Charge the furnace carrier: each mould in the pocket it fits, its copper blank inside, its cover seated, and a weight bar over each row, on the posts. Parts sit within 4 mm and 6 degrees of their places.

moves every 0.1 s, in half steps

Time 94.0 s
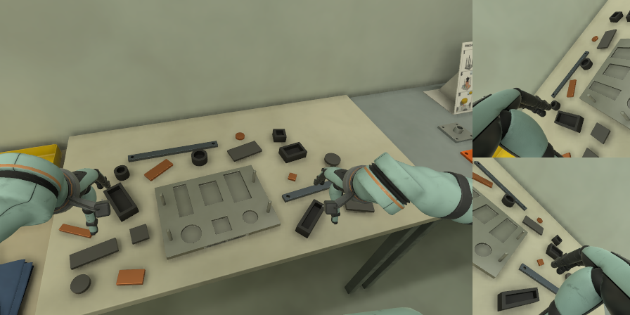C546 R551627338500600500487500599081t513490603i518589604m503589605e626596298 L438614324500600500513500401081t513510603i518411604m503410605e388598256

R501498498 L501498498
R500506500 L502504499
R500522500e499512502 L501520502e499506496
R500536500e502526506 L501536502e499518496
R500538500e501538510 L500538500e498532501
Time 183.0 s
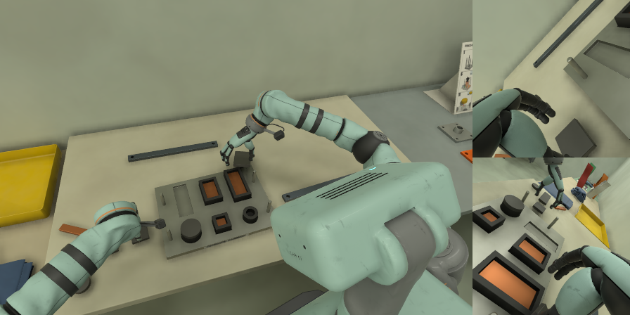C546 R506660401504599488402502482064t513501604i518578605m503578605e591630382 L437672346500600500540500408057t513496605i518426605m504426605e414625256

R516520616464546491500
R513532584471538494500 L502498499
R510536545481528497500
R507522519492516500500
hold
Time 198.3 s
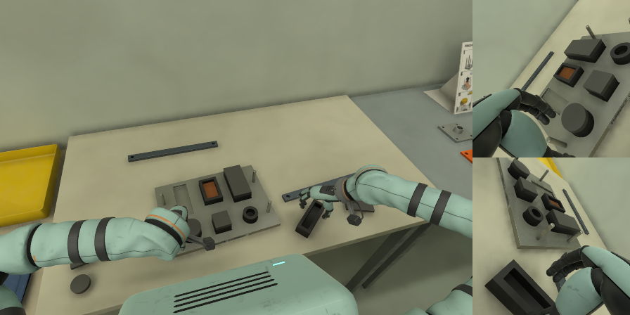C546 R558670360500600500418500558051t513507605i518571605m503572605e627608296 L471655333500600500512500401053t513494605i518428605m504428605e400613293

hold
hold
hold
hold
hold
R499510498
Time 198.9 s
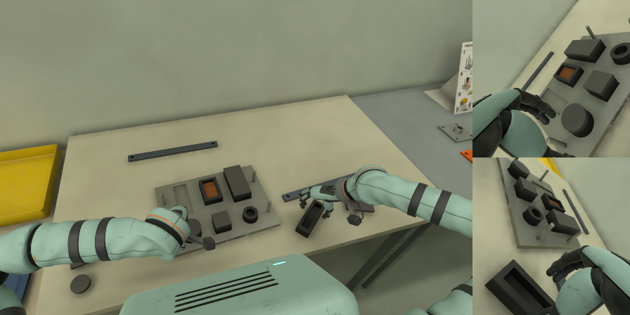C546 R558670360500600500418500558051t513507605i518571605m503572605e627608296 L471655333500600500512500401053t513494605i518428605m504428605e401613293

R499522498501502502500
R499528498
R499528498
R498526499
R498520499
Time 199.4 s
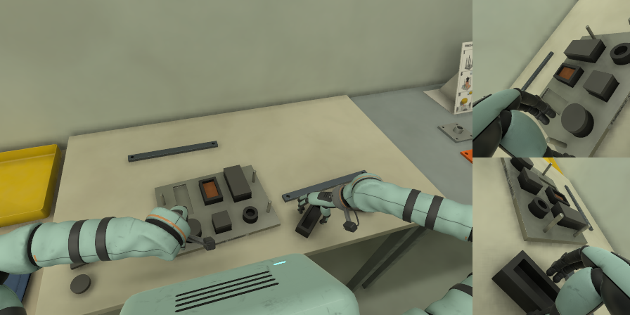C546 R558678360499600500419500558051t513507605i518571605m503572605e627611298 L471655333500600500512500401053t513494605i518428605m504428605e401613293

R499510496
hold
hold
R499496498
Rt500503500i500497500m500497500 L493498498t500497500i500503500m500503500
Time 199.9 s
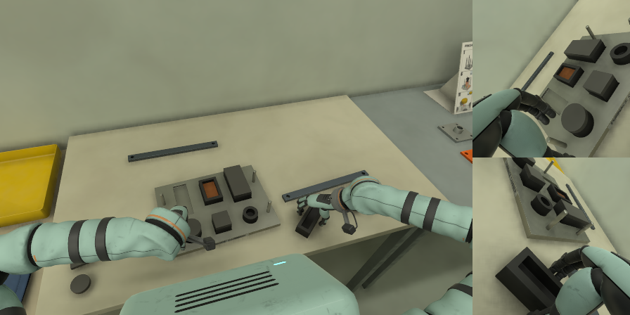C546 R558679360499600500419500559051t513507605i518571605m503572605e627612298 L471655333500600500512500401053t513494605i518428605m504428605e401613293

Rt500508500i500491500m500491500 L466498503500504500500t500491500i500509500m500508500
Rt500512500i500488500m500488500 L430496511500508500500t500497500i500502500m500501500
Rt500508500i500493500m500492500 L399498516500510500500t500491500i500505500m500502500
Rt500504499i500498499m500500499 L377498520500512500500t500497500i500503500m500504500
Rt501511498i500495499m500499499 L367498523500514500500t500496500i500505500
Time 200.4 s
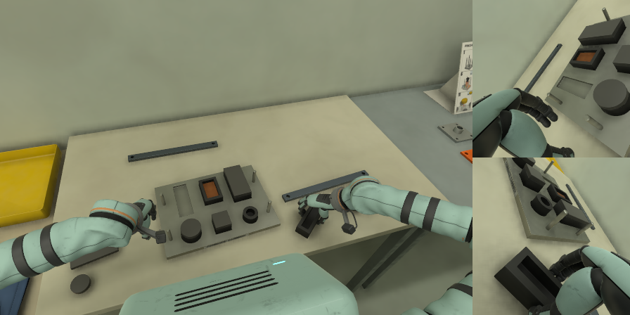C546 R558679360499600500419500558037t513514605i518563605m503564605e627612298 L446655338500600499503499400038t513485605i518435605m504434605e385620278

Rt502518496i500490498m500496498 L367498523502516499500t500497500i500504500m500505500
L369498522502514501500t500495499m500501499
R499492498t501518496i499486497m500492498 L369498522501514502500t501488498i500507499m500503499
R499470498500496500500t501518496 L369502522501514502500t500498500i500502500m500501500
R494444500500492500500 L371510522501514502500t500503500i500499500
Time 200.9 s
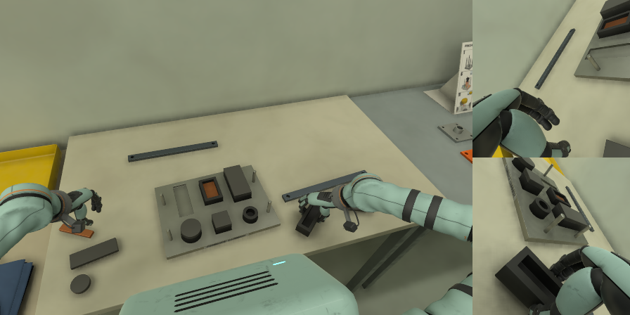C546 R558675360499600500418500557035t513516604i517563605m503563605e627611298 L410656345500600500489500401026t513478604i518441605m504438605e375623257

R468418503500482500500 L383536518501516502500t499506501m500500501
R438408507500472500500 L400562515501514502500
R406430514500470500500 L437570511502510501500
R383460518500468500500 L472566504501508502500
R372480519500468500500e417556611 L494540500
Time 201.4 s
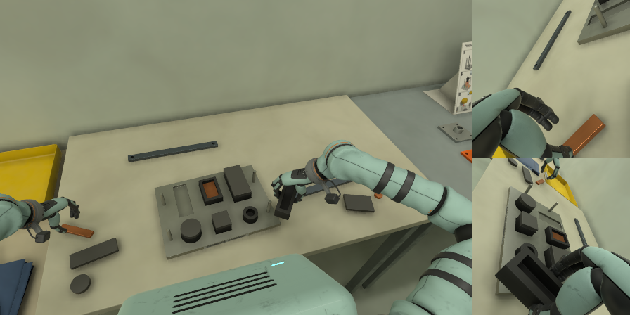C546 R535659364500600499406500533035t513515604i517563605m503563605e619620313 L391672348500600499478499402032t513483605i518439605m504438606e374631253

R370490518502470501500
R371494515502468501500
R371496515501468502500
R371498515502470501500
R370498518502470501500
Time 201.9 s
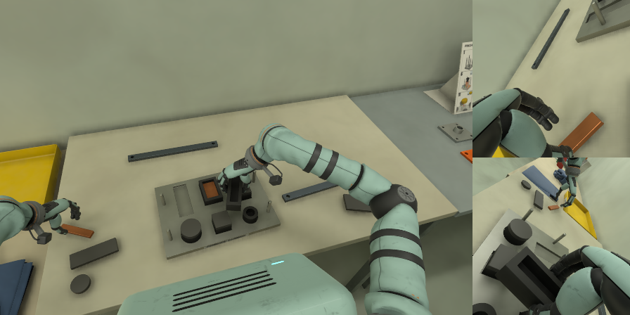C546 R498659369500600499400500503035t513515604i517563605m503563605e589629336 L391673348500600500478500402032t513483605i518439605m504438606e374632253

R370498518502468501500
R372504517502468501500
R378520517502470501500 L501496498
R390536514501472504500
R427550508503476503500
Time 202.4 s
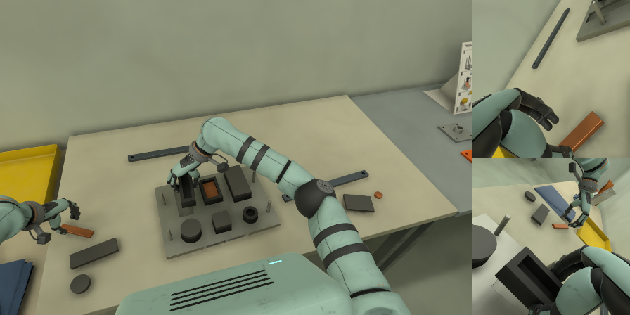C546 R465665374500600498404500473035t513515604i517563605m503563605e548631341 L391673348500600500478500402032t513483605i518439605m504438606e374632253

R468554503502484501500
R492534502502492501500
R502510501
hold
hold
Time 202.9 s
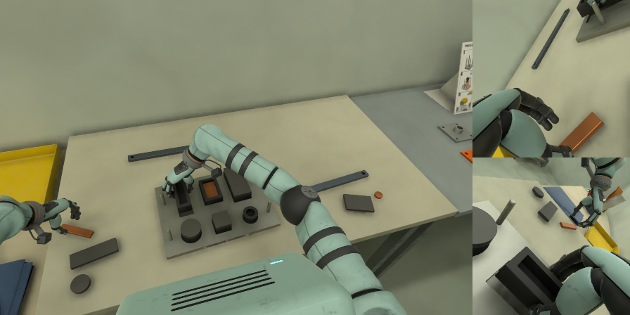C546 R462671374500600500405500467035t513515604i517563605m503563605e539635339 L391673348500600500478500402032t513483605i518439605m504438606e374632253

Rt500519496
hold
R506496498 L504496499
R508496498
hold
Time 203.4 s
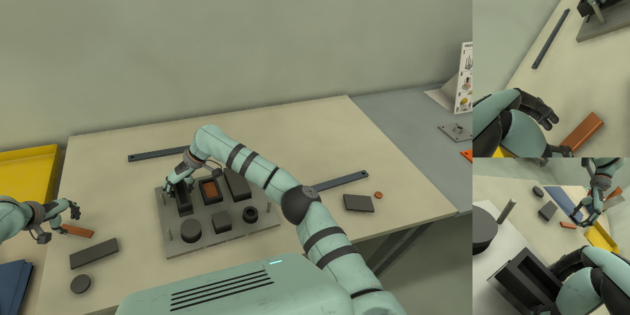C546 R463671375500600500405500468035t512515604i517562605m503563605e540635339 L391673348500600500478500402032t513483605i518439605m504438606e374632253

L503496497
hold
hold
R503506497499502502500 L504508499
R503516497499504502500 L504520501
R503520497 L504526501
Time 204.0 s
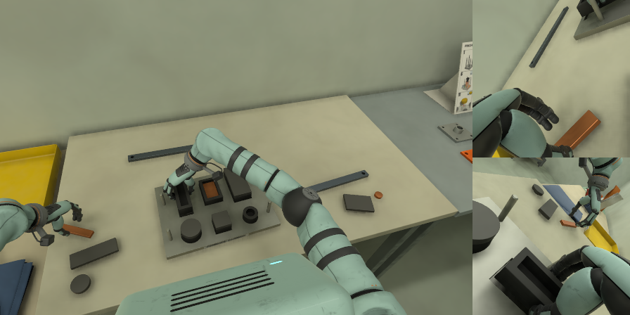C546 R463674375499600499405499469035t512515604i517562605m503563605e541636339 L391676348500600500478500402032t513483605i518439605m504438606e374633253

R503516497 L504528499
R503512497 L501526498
R503508497 L501520498
hold
hold
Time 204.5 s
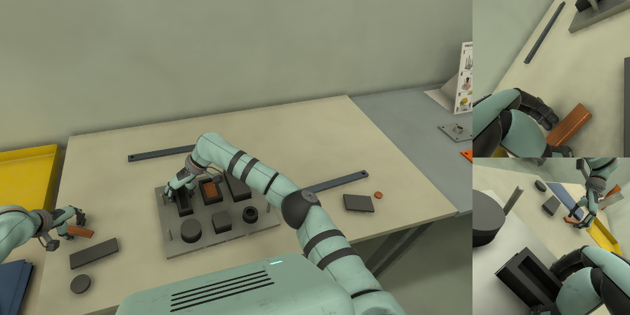C546 R463678375499600499405499469035t512515604i517562605m503563605e541639338 L392682348500600500478500402032t512483605i518439605m504438605e374636253

R503496497
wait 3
Rt501510498i500494499m500497499 L501500498500502500500t500493500i500505500m500506500
Rt499500500i500499500m500499500 Lt500488500i500511500m500511500
Rt500499500i500501500m500501500 L501500498500500500500t500488500i500512500m500512500
R501492498t500499500i500502500m500502500 L502500499t501491498i500504499m500502499
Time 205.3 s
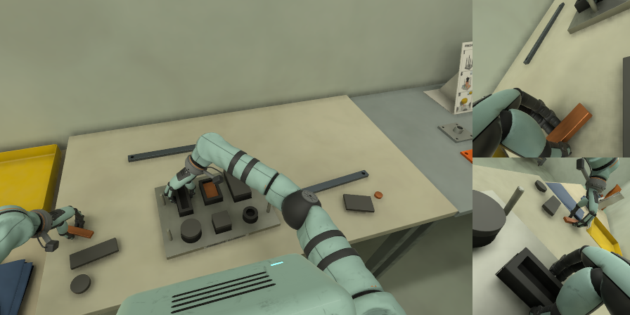C546 R463678374499600499405499469038t511513604i517563605m503564605e541639338 L391681348500600500478500403018t512477605i518447606m504447606e374636253

R504466499t500499500i500502500m500503500 Lt502486495i499505497m500501498
R513442501501504502500t500498500i500503500m500503500 Lt502480492i499508496m500503497
R552442502501516502500t501495500i500505500m500504500e567476519 Lt502482494
R596454502500526500500t501496500i500504500 Li500511497m500506498
R622476505498532501500t501498500 Lt501484495
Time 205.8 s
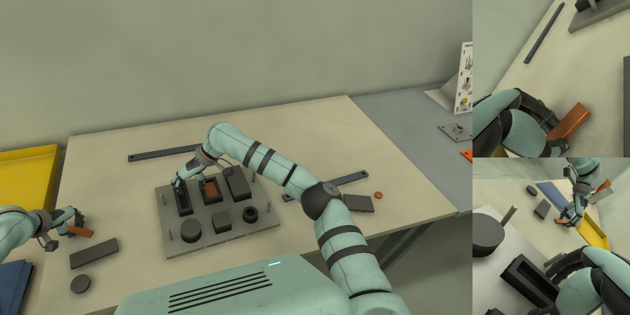C546 R473666375499600501402499480046t512509605i517569605m503569605e556634342 L391682348500600500478500403015t513474604i518447605m503446604e374636253

R628492506498534501500 L504494499
R628498506498532499500 L504476499500504500500
R628496506498532499500 L506452500500508500500
R628498504498534501500 L524422506502520499500
R630498505498534501500 L547406514500534500500
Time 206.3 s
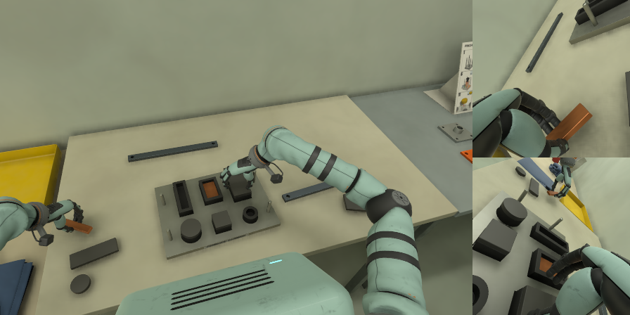C546 R507665377498600501401498512047t512509604i517569605m503569605e591633335 L394673349500600500470500405015t512474604i518447605m503446605e374633255

R631498507498534499500 L578422526500540500500
R631500507498534499500 L601450536500542500500
R628500506499534498500 L611474542500542500500
R626498506499532498500e569464435 L615488540500540500500
R626498504499532498500e556460439 L615494539502540499500
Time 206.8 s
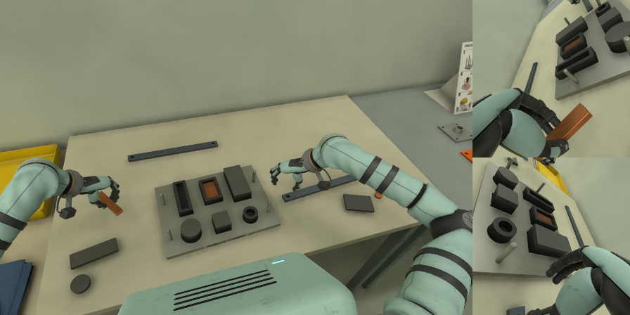C546 R543666379499600501410498543047t512509604i517569605m503569605e616625317 L420661359500600499436500423015t512474604i518447605m503446605e383633275

R626498504499534498500e550460434 L615496539502542499500
R626498504499534498500 L615496539500542500500
R624496505499532498500 L613496539502540499500
R624496505498532499500 L613502539502540499500
R624496505500534500500 L603510535502538499500
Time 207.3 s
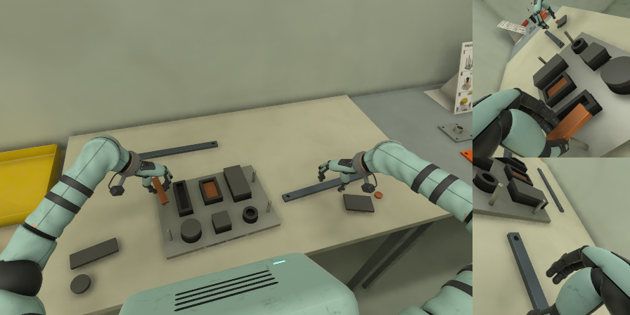C546 R578666381499600500428499569047t512509604i517569605m503569605e626613300 L452662371500600499411500455015t512474604i518447605m503446605e405635297

R623498503500534500500 L571524524502526499500
R623498503499534498500 L536534511502514499500
R619502502499532498500 L511524501502506499500
R613512502499532498500
R585524501499526498500
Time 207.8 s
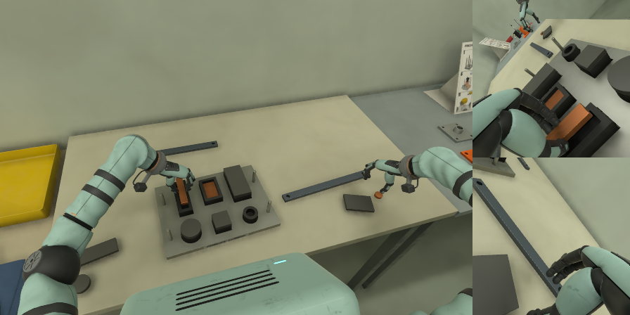C546 R612667383499600500454499589047t512509604i517569605m503569605e628605292 L463668375500600500405500468015t512474604i518447605m503446605e415637302

R552534500501518498500
R522522498501510498500
R505504496
hold
L499496496
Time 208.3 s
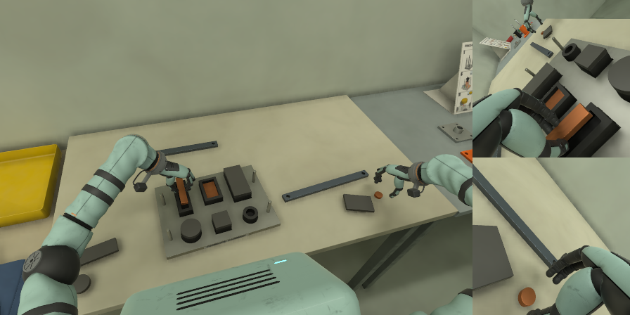C546 R619673383500600500462500592047t512509604i517569605m503569605e628606292 L463668375500600500405500468015t512474604i518447605m503446605e415637302

hold
hold
R497498497 L497496497
R495496495 L495496495
hold
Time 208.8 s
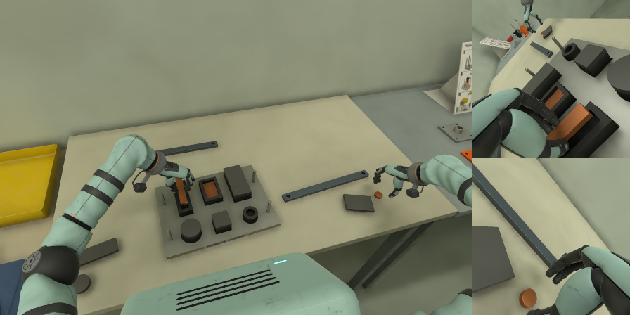C546 R619673383500600500462500592047t512509604i517569605m503569605e628606292 L463668375500600500405500468015t512474604i518447605m503446605e415637302

hold
hold
R497508497t500503500i500498500m501498500 L501504496501498498500
R497520497t500506500i500495500m501495500 L501512496501496498500
R498526499m500495500 L499514496
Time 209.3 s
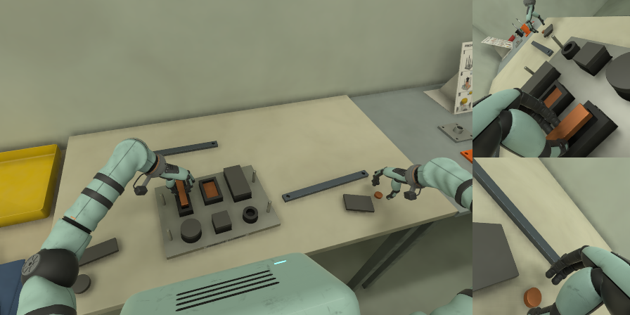C546 R618676383500600500462500592041t512513605i517566605m504566605e628607293 L463670374501600500406501466015t512474604i518447605m503446605e414639302

R498526499t500505500i500495500m500495500 L499510496
R499522496t500502500i500499500m500499500 L499508496502500499500
R501516496500500500500t501508499i500495500m500498500 L499504496
R499508496t500501500i500499500m500499500 L499500496t501484495i499511496
Rt501508498i500494499m500496499
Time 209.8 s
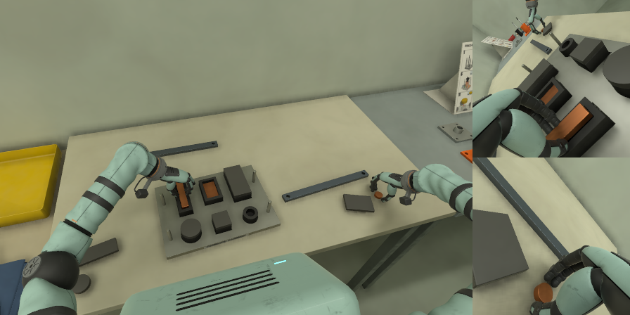C546 R618681384500600500462500592031t513519604i517561605m504563605e628611294 L463673374501600501406502466015t512474604i518447605m503446605e414641301

Rt500498500i500501500m500499500
hold
hold
L499496496
Ri501501500 L497496497500498500500
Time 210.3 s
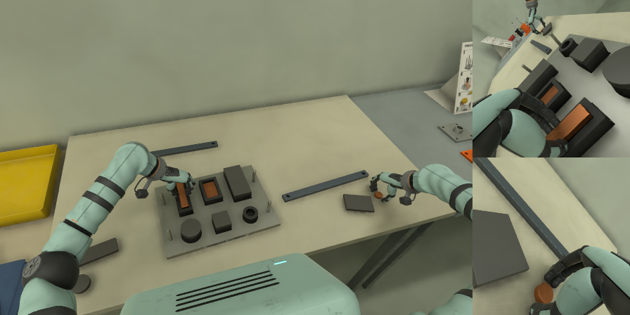C546 R618681383500600500462500592032t513517604i517561605m504562605e628611294 L463673374501600501406502466015t512474604i518447605m503446605e414641301

hold
hold
L499498496
hold
hold
Rt500505500i500495500m500495500 Lt501492498i499506498m500503499
